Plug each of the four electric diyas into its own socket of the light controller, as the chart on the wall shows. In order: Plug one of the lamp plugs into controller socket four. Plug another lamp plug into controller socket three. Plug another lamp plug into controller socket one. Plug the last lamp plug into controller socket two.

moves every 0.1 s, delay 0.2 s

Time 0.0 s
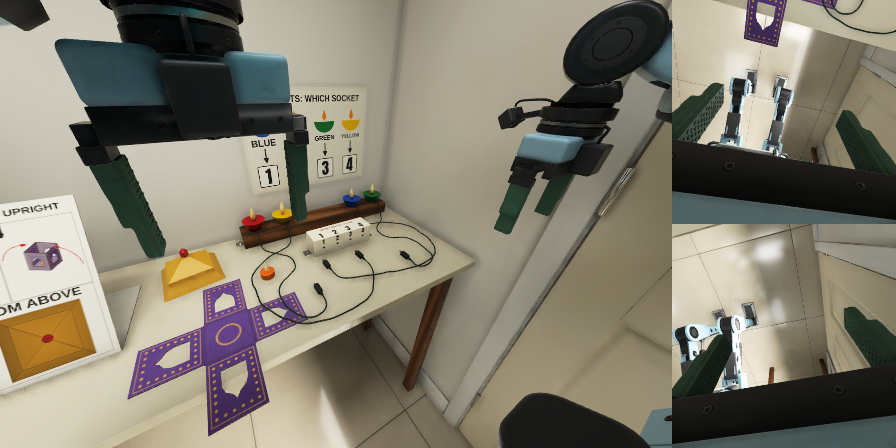C530 R578545326501600500587500549110e630506272 L480529292500600500588500548110e427500241

hold
B500503500
B500510500
B500518500
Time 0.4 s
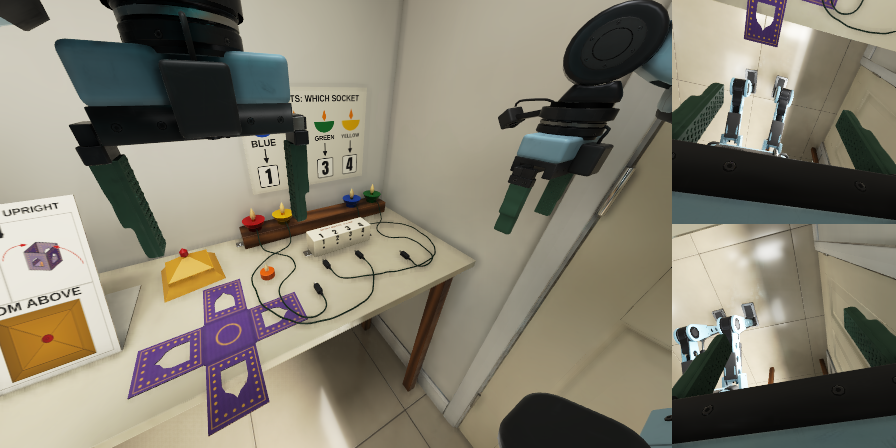C530 R578545326501600499587500549110e630506272 L480529292500600500588500548110e426500241

B500522500
B500521500
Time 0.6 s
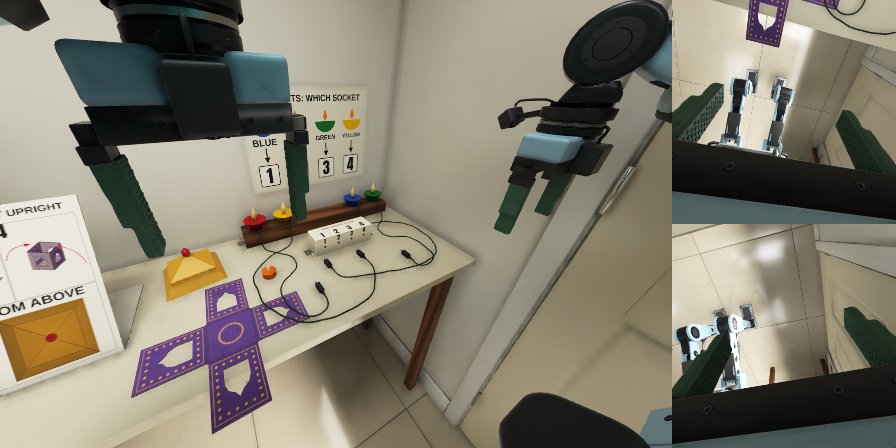C530 R578545326500600499587500549110e630506272 L480529291500600500588500548110e426500241

B500515500
hold
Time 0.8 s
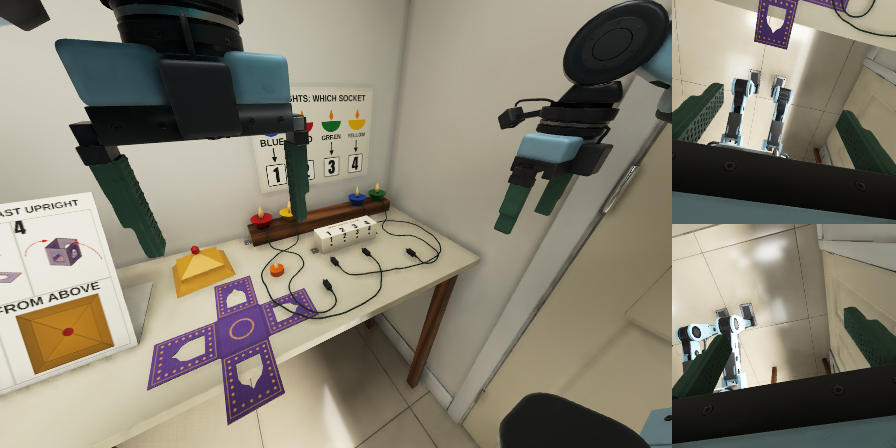C530 R578545326501600500587500549110e631506272 L480529292500600500588500548110e427500242

hold
hold
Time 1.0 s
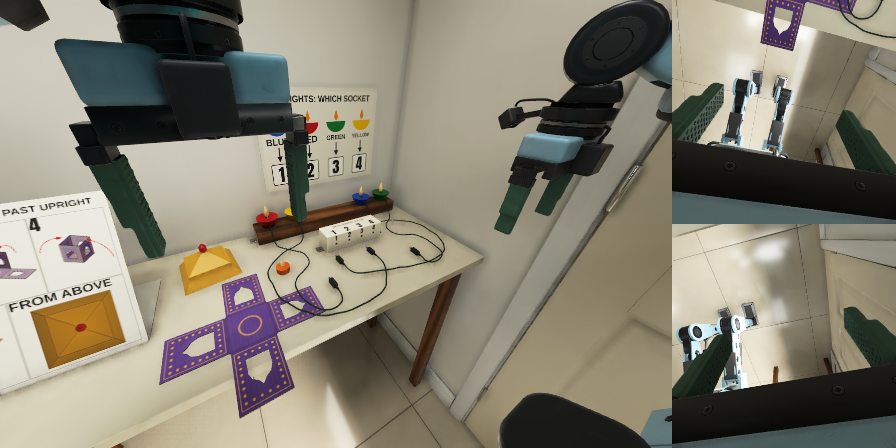C530 R578545326501600500587499549110e631506272 L480529292500600500588500548110e427500242

hold
hold
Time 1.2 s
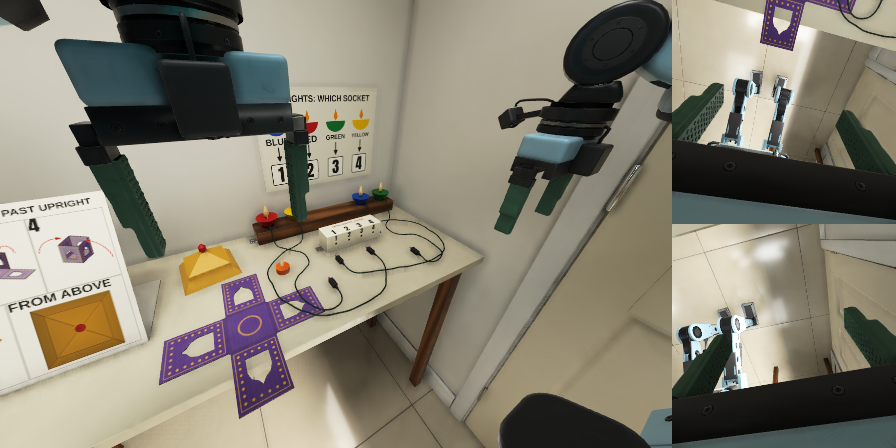C530 R578545326501600499587500549110e630506272 L480529291500600500588500548110e426500241

hold
hold
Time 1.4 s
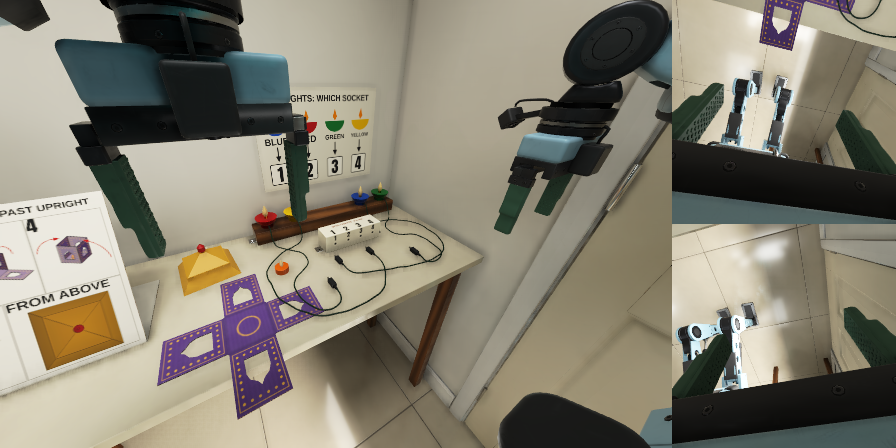C530 R578545326501600500587500549110e630506272 L480529292500600500588500548110e427500242

R493506509501500501460
R485513518502500501460
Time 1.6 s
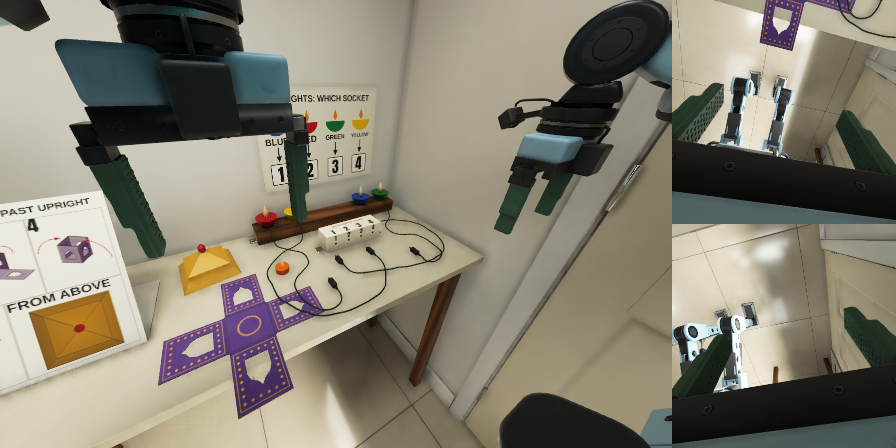C530 R578545326501600500587500549110e630506272 L480529292500600500588500548110e427500241

R477520528502499501460
R472524534503499502460
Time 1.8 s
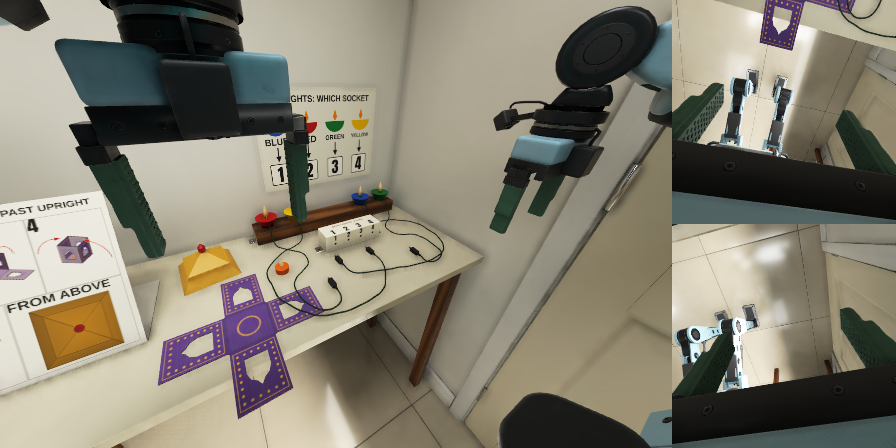C530 R575548330500600501587500549089e628505275 L480529292500600500588500548110e427500242

R469526537504500503460
R469526537504500503474
